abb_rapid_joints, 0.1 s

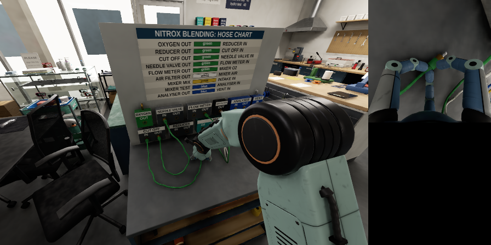R joints 2 17 107 -35 18 111, 561 -69 6, 47 -20 -86, 7 -96 26, 15, tips 0 -13 132, 20 11 131, -9 5 133. Torso joints 149. Base. Head -17 32. Camera 68 183 562, 81 -25 -52, -30 -95 0
MoveAbsJ [2.4,17.4,107.3,-34.7,17.9,111.0], vmax, fine, tool0;
g_MoveTo 14.9;
Set_thumb [0.0,-12.5,132.1];
Set_index [20.1,11.2,130.9];
Set_middle [-9.4,5.5,132.5];
Set_torso [149.0];
Set_base [0.0,0.0,0.0];
Set_head [-17.3,31.7];

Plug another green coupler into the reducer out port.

MoveAbsJ [2.4,17.0,107.3,-34.1,18.1,110.4], vmax, fine, tool0;
g_MoveTo 0.5;
Set_thumb [0.0,-10.3,130.7];
Set_index [15.5,9.0,130.1];
Set_middle [-4.0,2.2,129.1];
